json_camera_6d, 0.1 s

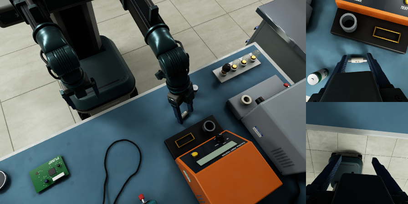R -243 -4 749, -5 43 90, -87 41 -25, 80. L 113 44 727, 25 63 74, -64 68 -36, 50. Camera 690, 5 -43 -90
{"right": {"position": [-0.243, -0.004, 0.749], "rotation": [0.481, 0.802, -0.353, -0.875, 0.415, -0.250], "gripper": 0.080}, "left": {"position": [0.113, 0.044, 0.727], "rotation": [0.727, 0.383, -0.570, -0.641, 0.677, -0.362], "gripper": 0.050}}

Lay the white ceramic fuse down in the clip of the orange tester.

{"right": {"position": [-0.243, -0.004, 0.749], "rotation": [0.481, 0.802, -0.354, -0.875, 0.415, -0.250], "gripper": 0.080}, "left": {"position": [0.113, 0.038, 0.715], "rotation": [0.690, 0.315, -0.652, -0.647, 0.672, -0.360], "gripper": 0.047}}
